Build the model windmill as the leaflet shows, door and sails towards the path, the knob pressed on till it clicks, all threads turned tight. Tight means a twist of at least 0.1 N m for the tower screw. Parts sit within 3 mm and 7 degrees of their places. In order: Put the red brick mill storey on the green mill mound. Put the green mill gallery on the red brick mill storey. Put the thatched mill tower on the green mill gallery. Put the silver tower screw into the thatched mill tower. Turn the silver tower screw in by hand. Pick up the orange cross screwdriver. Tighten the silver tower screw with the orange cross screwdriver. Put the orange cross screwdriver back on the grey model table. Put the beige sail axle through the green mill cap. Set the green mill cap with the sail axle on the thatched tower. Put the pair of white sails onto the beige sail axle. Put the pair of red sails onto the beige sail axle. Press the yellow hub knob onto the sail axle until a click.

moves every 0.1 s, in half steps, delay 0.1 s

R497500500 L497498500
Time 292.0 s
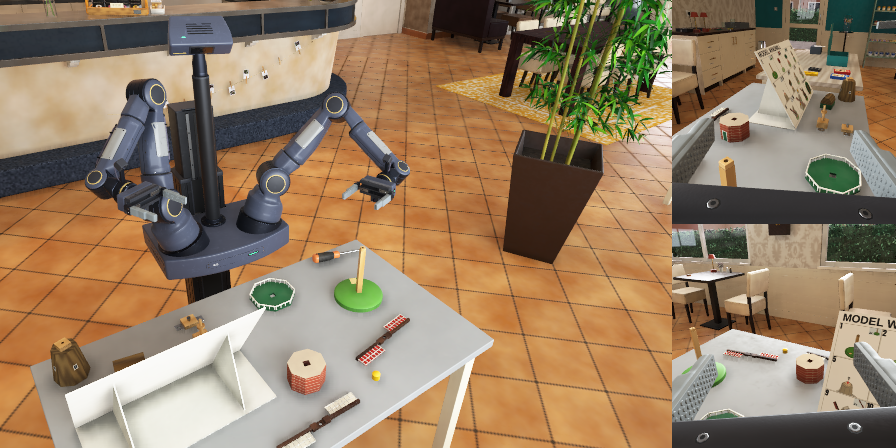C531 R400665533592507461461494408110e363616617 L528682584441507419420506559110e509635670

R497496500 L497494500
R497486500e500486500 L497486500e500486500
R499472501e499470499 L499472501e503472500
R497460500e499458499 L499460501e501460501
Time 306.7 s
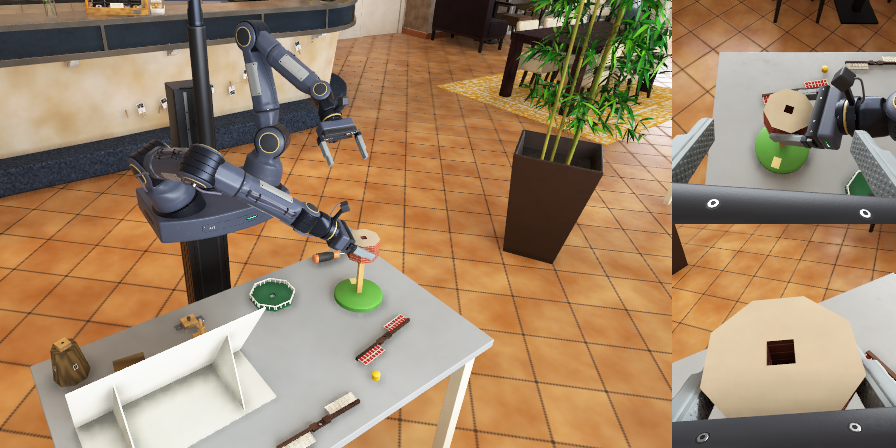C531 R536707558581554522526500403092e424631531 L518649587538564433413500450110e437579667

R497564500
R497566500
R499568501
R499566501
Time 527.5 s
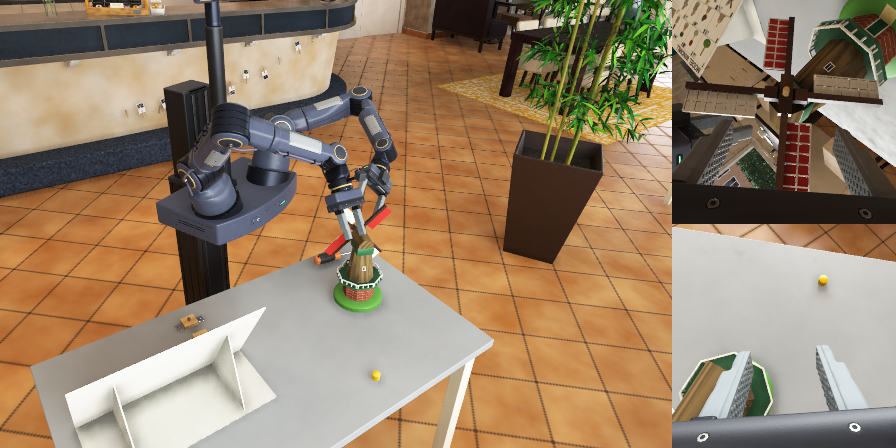C531 R524684537535577447435479427050e442604534 L535687587472547416568571517080e530641710

R481492462442456505500e486492500
R483494463442456508500e490496499
R484496465439456511500
R487498465437458513500
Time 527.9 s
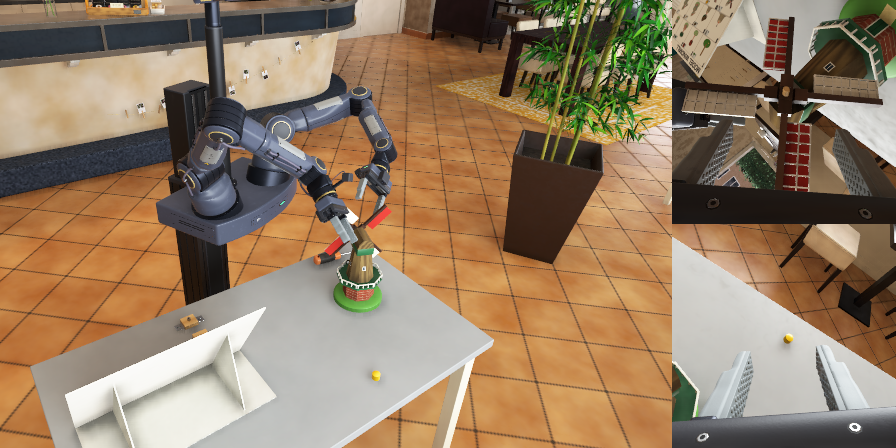C531 R520683529553553434462445426050e438603534 L535687587472547416568571517080e530641709

R488500466437458516500
R491504466435460518500
R490506468434460519500
R494510472432462521500
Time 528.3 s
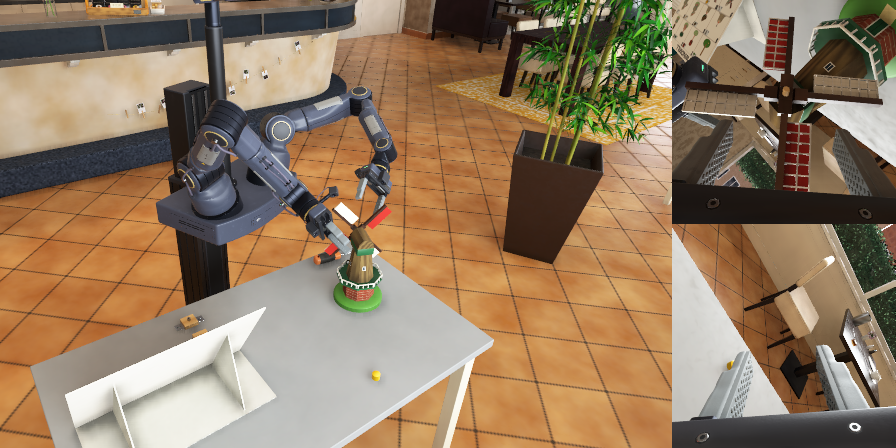C531 R518683521569529433491412453050e439605532 L535687587472547416568571517080e530641709

R497512472431462522500
R500514475431464522500
R501518476430466523500
R503522477427466526500
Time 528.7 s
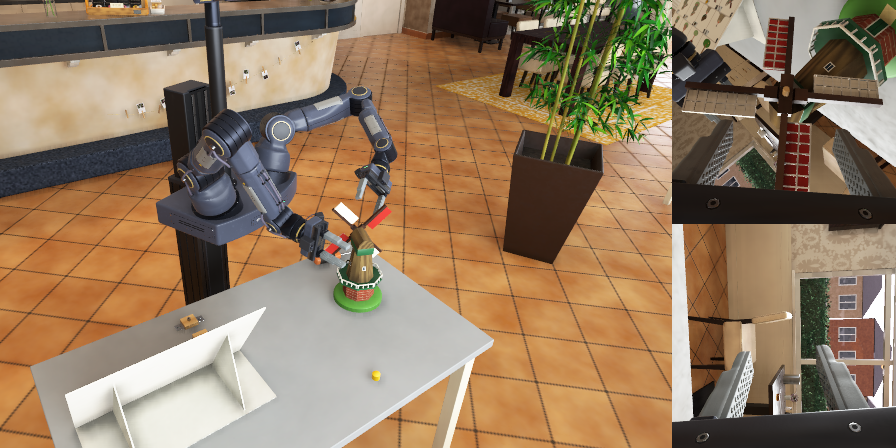C531 R517686515583510445514401502050e441609529 L535687587472547416568571517080e530641709

R504522479428468525500
R504524479428468525500
R505528480427470526500
R507530482424470526500
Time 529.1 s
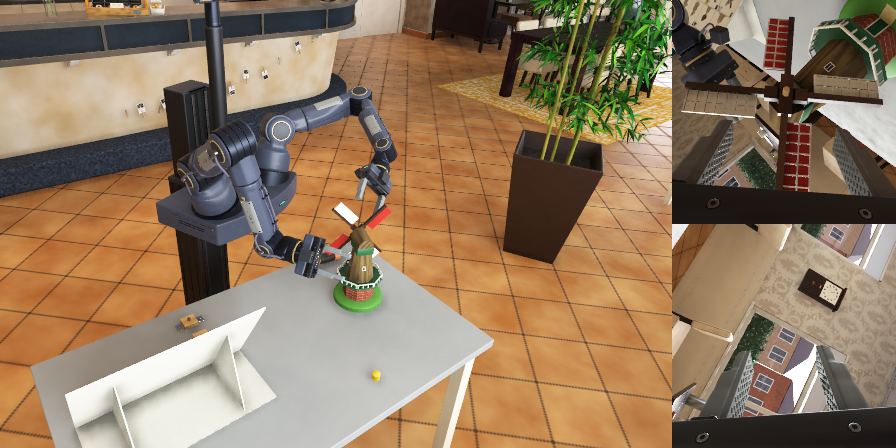C531 R518692510593502463524422557050e445614528 L535687587472547416568571517080e530641710

R507528484430472523500
R504518490458484515500
R500506497483494506500
hold
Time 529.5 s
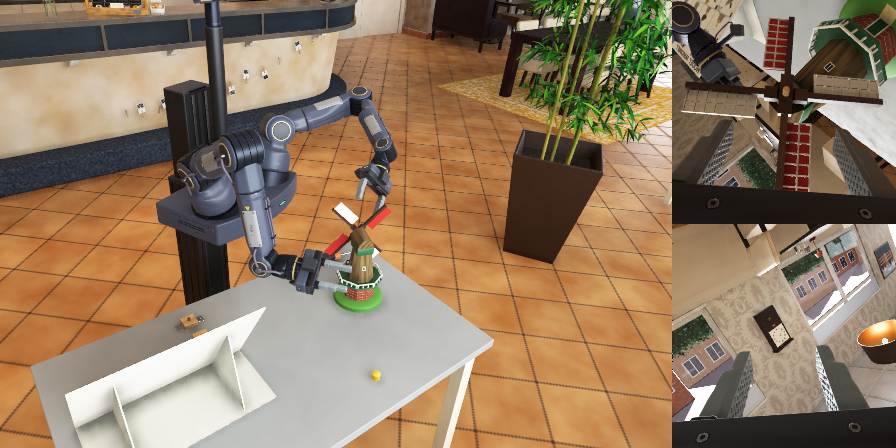C531 R520698507598505480520462590050e449618528 L535687587472547416568571517080e530641710

hold
R504510493470490510500 L499500501
R510526484441478520500e530512512
R510534482428472525500e537516517
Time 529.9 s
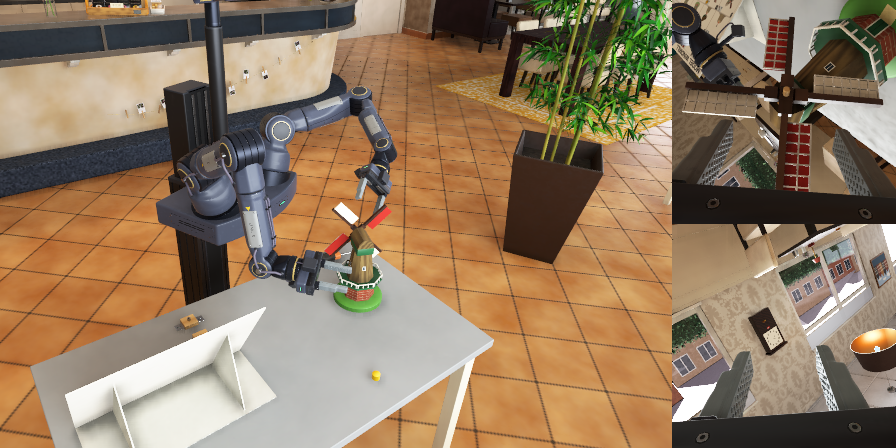C531 R520699506598507483518472594050e450618528 L535687587472547416568571517080e530641710

R508536483423470525500 L501496499500498500500
R508534483423470525500 L508480491503486506500
R507536482423470525500 L517460483509472514500
R507536482424472524500 L528438471513456524500
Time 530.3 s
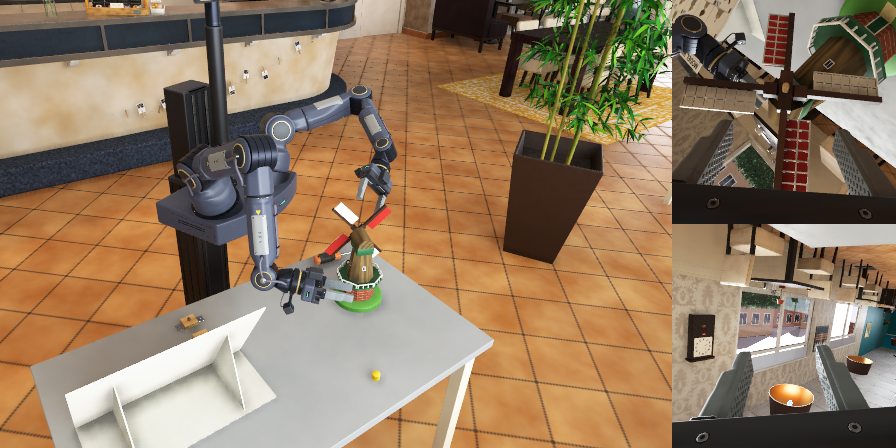C531 R523707502598520498496529596050e457622532 L536686586475547415566572520080e530638709

R508538480421472524500e540520528 L539420463516442532500
R507538479423470525500 L542414460517436534500
R507536479425470525500 L542418463517436534500
R507536479427470523500 L538422464517436534500
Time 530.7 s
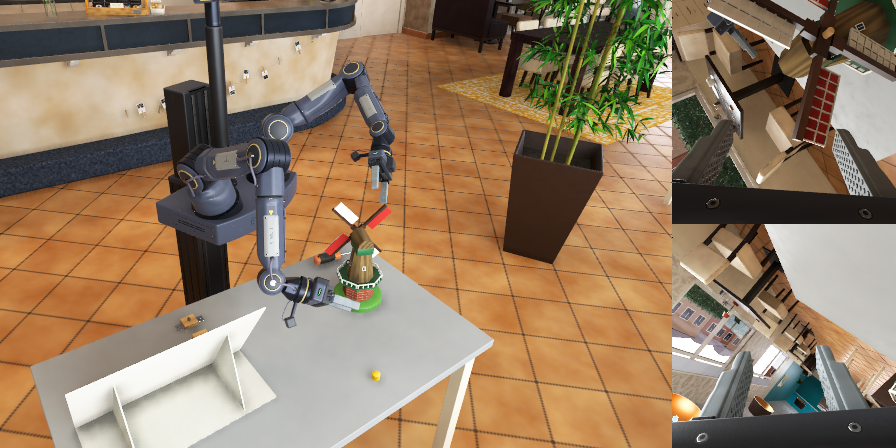C531 R525715498592538502469572562050e465626537 L544671579497554416536579550080e522613698

R505536480430472523500 L534430468516440532500e421408409
R505534477430472523500 L525444471516440532500e430434412
R508532477430470523500 L518460473517438534500e438454409
R507534476428468525500 L508476472517436534500e447468406
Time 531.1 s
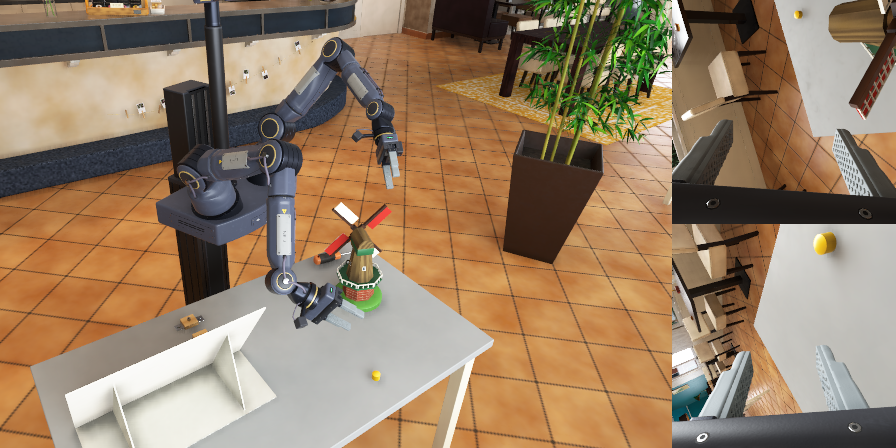C531 R526723493584554497446584508050e472630543 L551657571518567428490574566080e505592679

R505534474425468525500e540538545 L500494472519436532500e458484406
R507534473424468526500e540544548 L490512473519434535500
R508532474427468526500e537550548 L483530478519436535500
R508532474427468526500e535554551 L473546479519436535500
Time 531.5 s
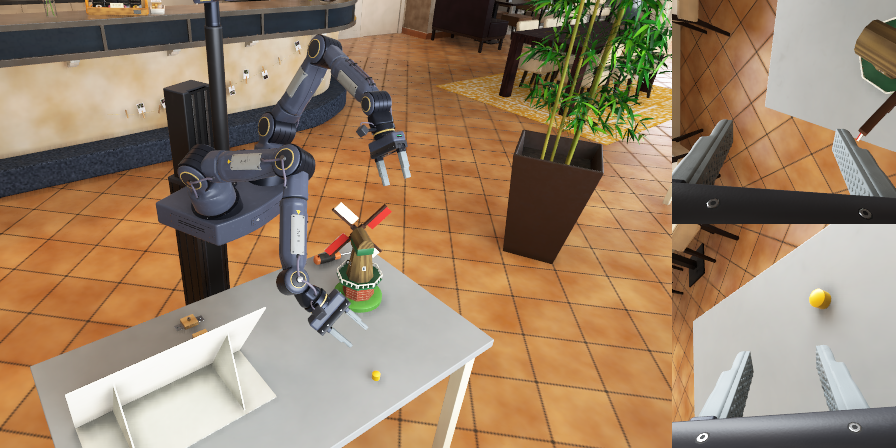C531 R528731487574565484437561452050e480638552 L552654565529582450442557558080e495587660

R508532474425468528500e535568553 L462562479519434535500
R505524477438474523500e526562548 L455574481519436535500
R504518484452480518500e517556534 L449582481519436535500
R503510491470488510500e510538524 L446586478519434535500
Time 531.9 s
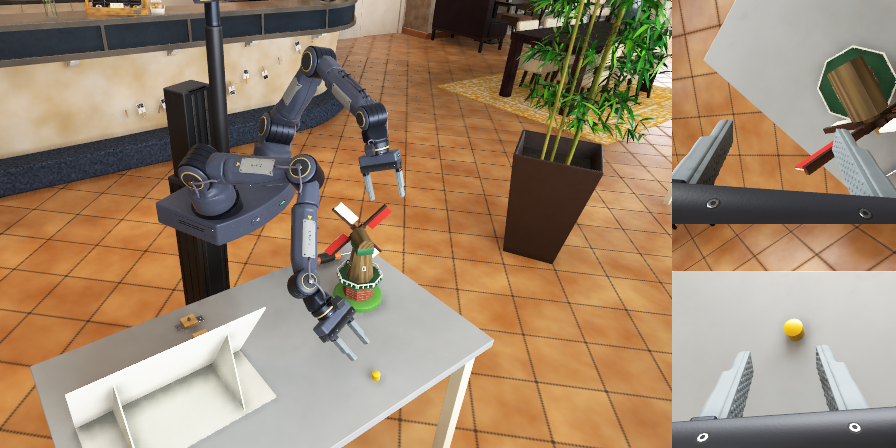C531 R530737481567566466444515418050e487650563 L545667560524594476409531528080e491592640

R500502497489496503500 L447582479517436534500
L452572484516444530500
L464554488512460522500
R497498503 L479530493506476514500
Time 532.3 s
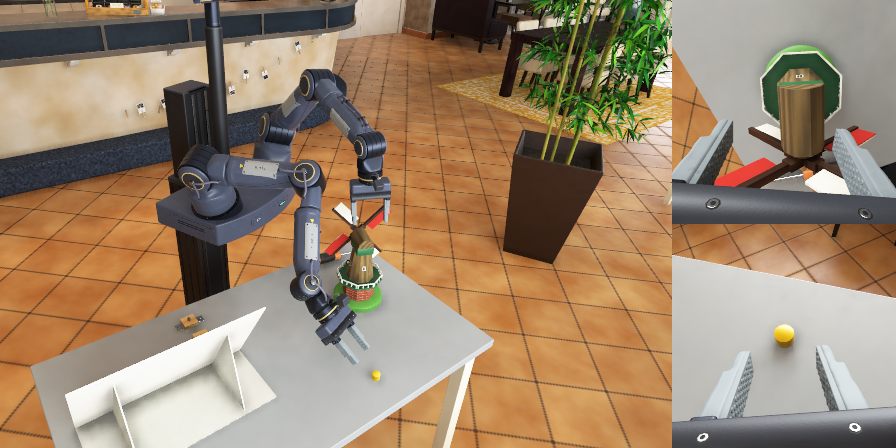C531 R530739480566564461449501414050e488655566 L534684556507600497401506485080e492605623

L492510500503490506500
L497500503
hold
hold
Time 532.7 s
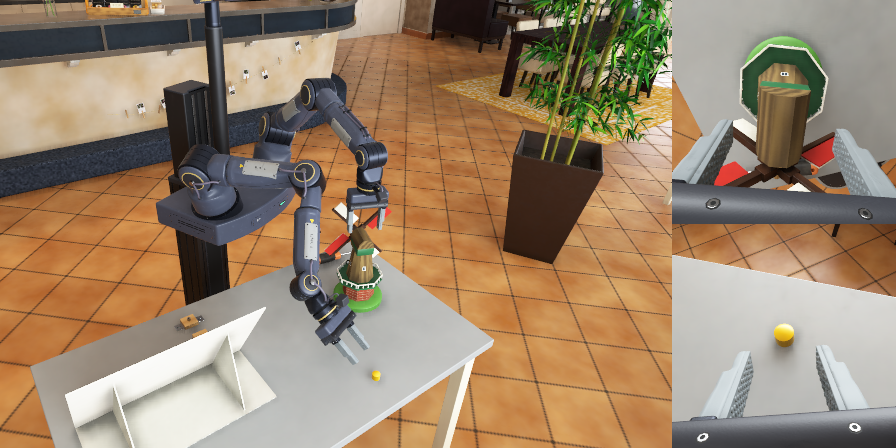C531 R530739480566564461449501414050e488655566 L531688555500600501403501474080e492609620

hold
hold
R500498503 L499498504
hold
L500498503
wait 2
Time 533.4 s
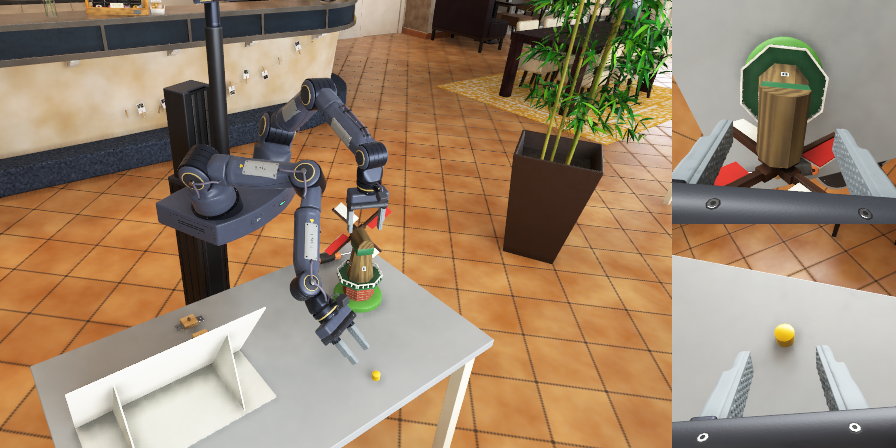C531 R530739480566564461449501414050e488655566 L532688555500600500403501475080e493609620

L499510504
L499522504
L499538504
L500548503
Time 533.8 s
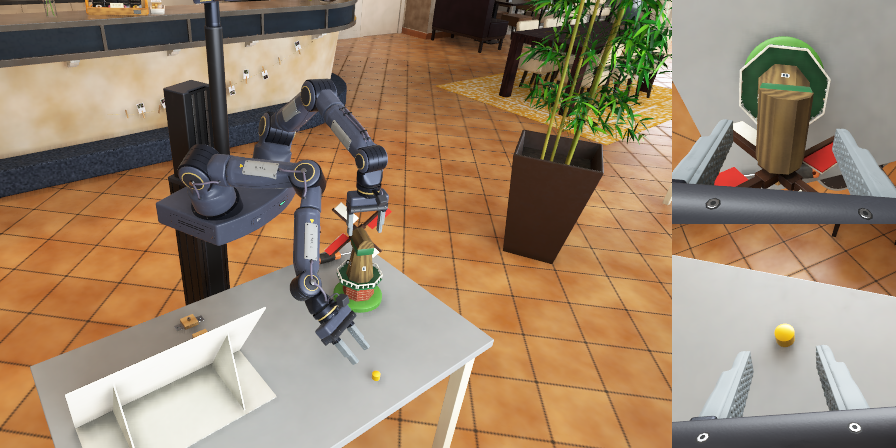C531 R530739480566564461449501414050e488655566 L532692555500600500403501475080e493610620

L500550503499502499500
L497550503
R500496503 L497540503
L500528503499500501500
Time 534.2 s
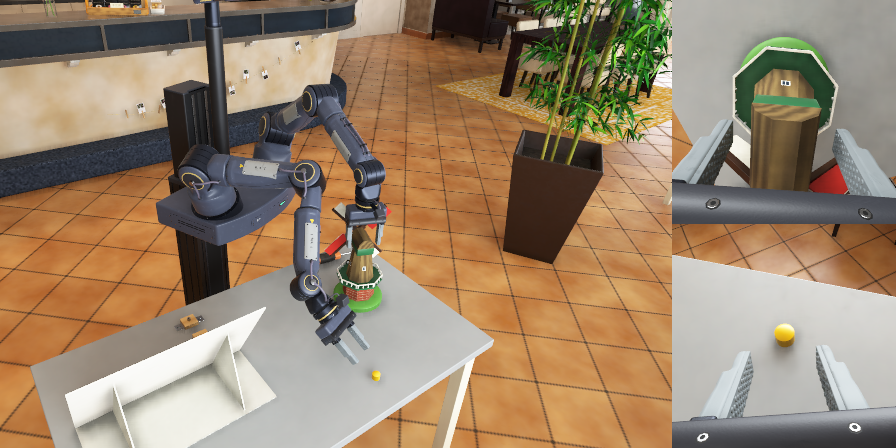C531 R530739480566564461449501414050e488655566 L532703555501600500403501476080e494613618

L500516503
hold
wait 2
R499498501
L499498504500500500460
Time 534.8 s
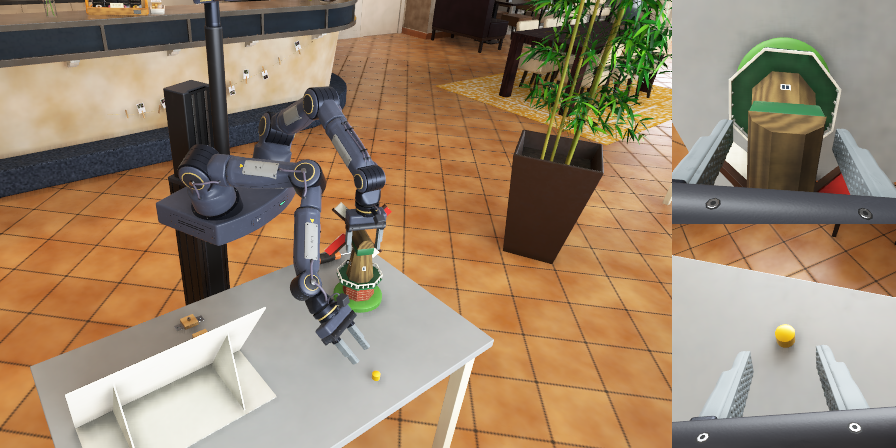C531 R530739480566564461449501414050e488654566 L532706555500600500403500476080e495615617

L499498504500500500460
L499498501500500500460
hold
L499498501500500500460
L500498503500500500460
L500498503500500500490
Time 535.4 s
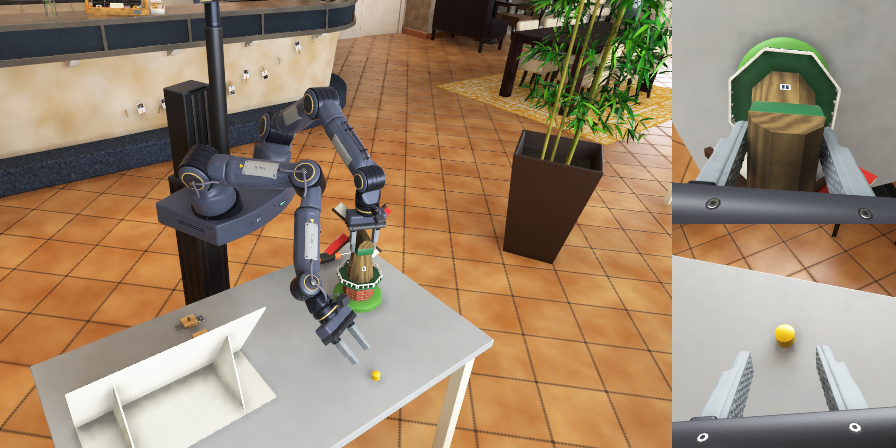C531 R530739480566564461449501414050e488654566 L532706555500600500403500476052e495615617

L499498504500500500490
L497498503500500500490
hold
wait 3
R507504499
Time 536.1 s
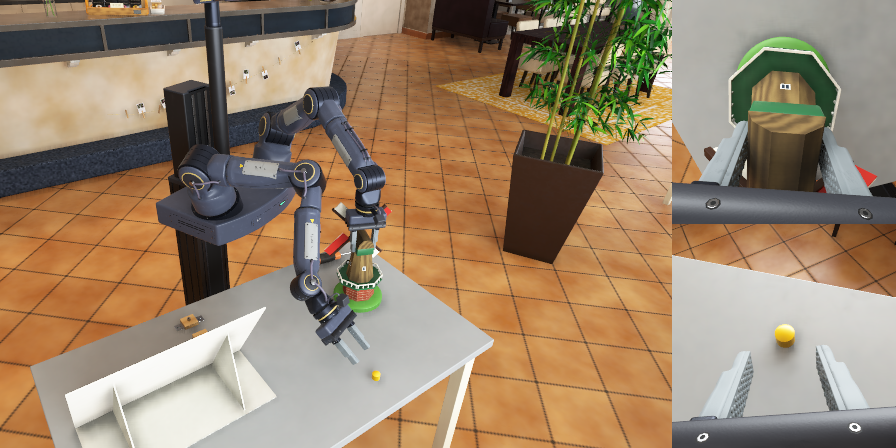C531 R530739480566564461449501414050e488654566 L532706555500600500403500476051e495615617

R515514493
R524524487
R529528481499498501500
R534530480
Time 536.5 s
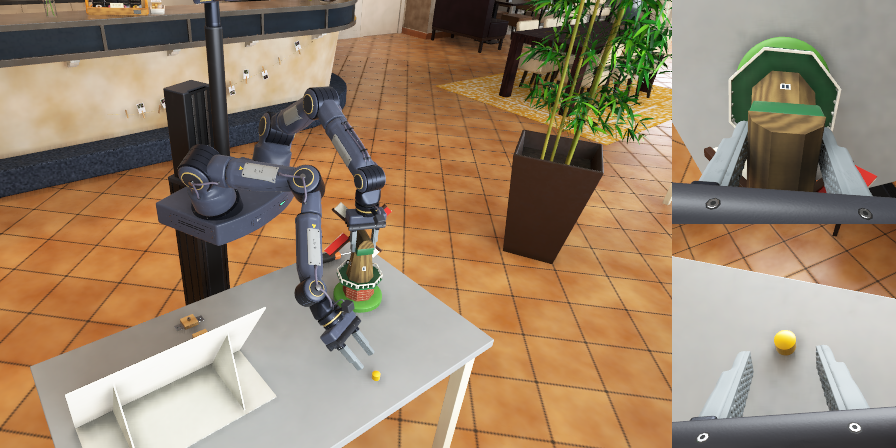C531 R535743477566564462449501414050e488657563 L532706555500600500403500476051e495615617

R532530481
R527524487
R520516491497500500500
R510506496
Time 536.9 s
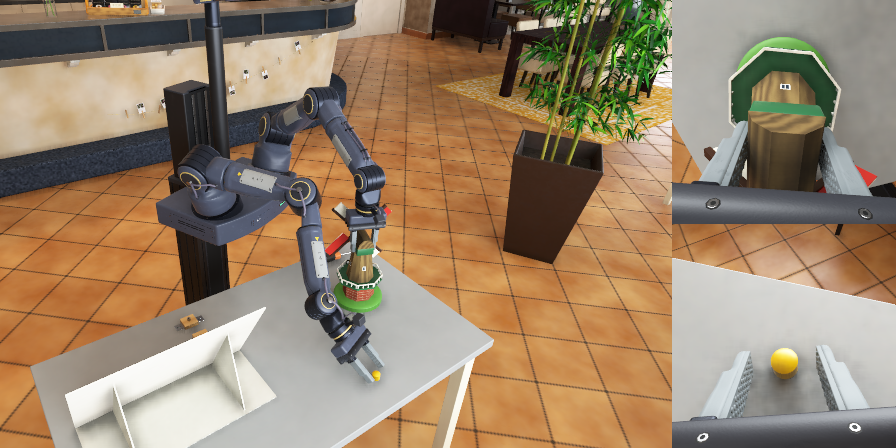C531 R541749473566565462450500414050e486665558 L532706555500600500403500476051e495615617

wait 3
R500498503500500500460
R499498501500500500460
R499498501500500500460
hold
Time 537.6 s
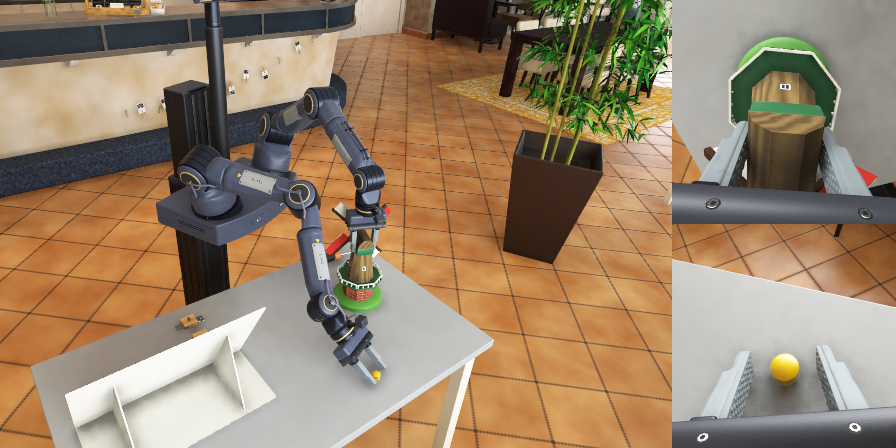C531 R542750473566565461450500414050e485666557 L532706555500600500403500476051e495615617

hold
R497496503500500500465
hold
hold
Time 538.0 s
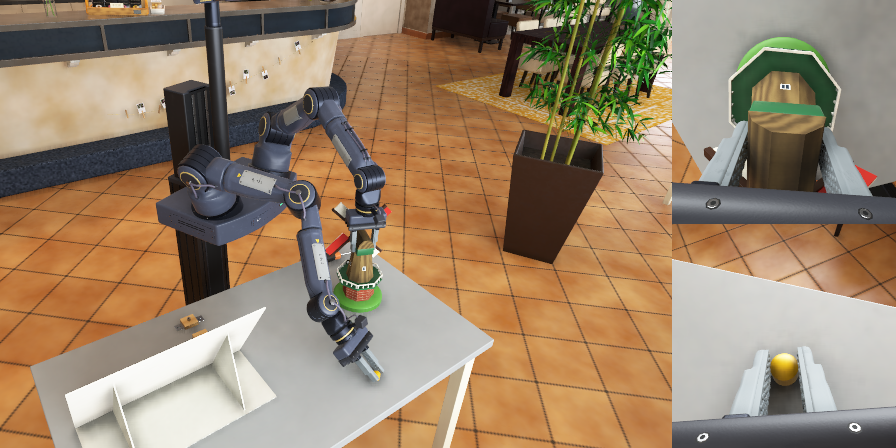C531 R542750473566565461450500414021e485666557 L532706555500600500403500476051e495615617

R500498503
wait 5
L500498503500500500522
hold
hold
hold
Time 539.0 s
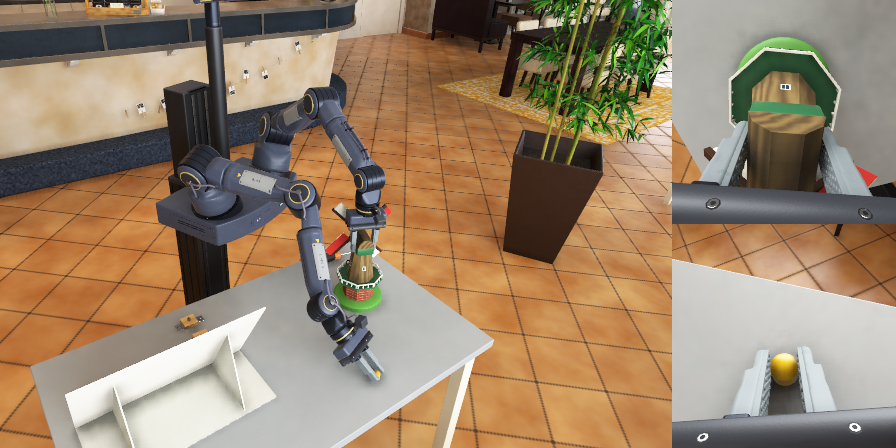C531 R542750473566565461450500414021e485666557 L532706555500600500403500476053e495615617

hold
hold
L497492503
L497480503
